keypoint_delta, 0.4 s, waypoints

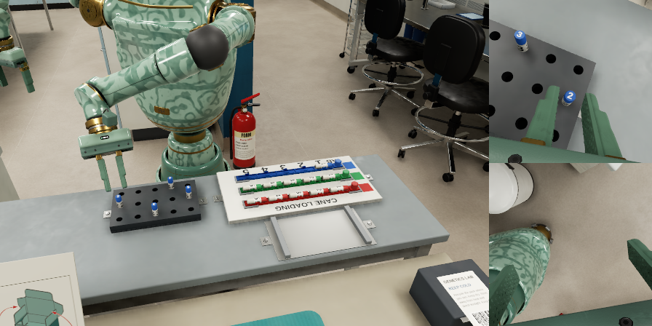R -735 492 1138, 0 100 0, -92 0 40, 110. L -294 533 673, 24 76 -60, -92 -1 -38, 24. Base. Camera 1457, 0 57 82, 100 0 0

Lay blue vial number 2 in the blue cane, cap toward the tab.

R501500500 L499532502499496496500495494 B500500500
